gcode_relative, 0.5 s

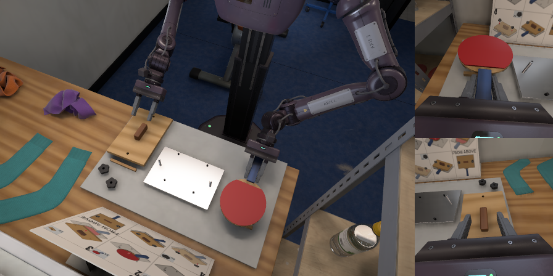R 440 -271 114, 84 3 -54, 4 -100 0, 55. L 489 189 75, 86 1 -51, 1 -100 0, 31. Base. Camera 902 170 910, -50 -19 -84, -40 92 3

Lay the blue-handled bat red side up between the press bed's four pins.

T2 G91 G1 X-12.6 Y-84.5 Z36.8 A0.0 B0.0 C0.0 S0.0
